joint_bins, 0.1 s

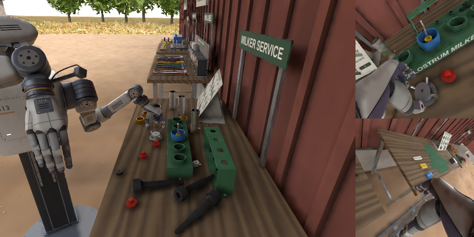R joints 114 6 -82 91 -103 97 -96, 508 91 329, 0 0 -100, 100 0 0, 96, tips 15 -12 123, 21 106 124, 4 106 125, -13 107 122, -28 104 102. L joints -44 4 95 134 61 -88 8, 63 563 70, 12 -7 -99, -52 -86 0, 41, tips 15 -8 124, 15 -85 125, 6 -44 74, -10 -41 66, -21 -39 60. Torso joints 586. Base. Camera 1042 86 641, -76 48 -43, 53 85 1

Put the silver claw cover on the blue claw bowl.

128 128 128 128 128 128 128 255 128 128 128 128 128 128 128 128 128 128 128 128 128 128 128 129 126 126 127 126 130 126 108 128 128 128 128 128 128 128 128 128 128 128 128 128 128 128 128 128 128 128
